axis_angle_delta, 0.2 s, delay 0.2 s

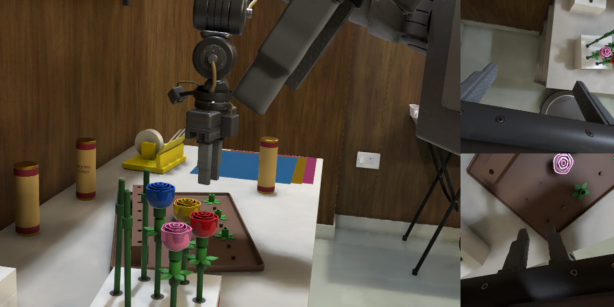R 443 -310 161, 0 0 -100, -57 -82 0, 26. L 509 311 409, 45 -22 -87, -45 -89 0, 110. Base. Camera 617 683 451, -20 -95 -24, -98 19 6

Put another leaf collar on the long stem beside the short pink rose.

right position: -4.4 -7.6 -6.1; rotation: 0.05 0.11 0.99 4.6
left position: 0.0 0.1 0.0
base: 0.0 0.0 0.0
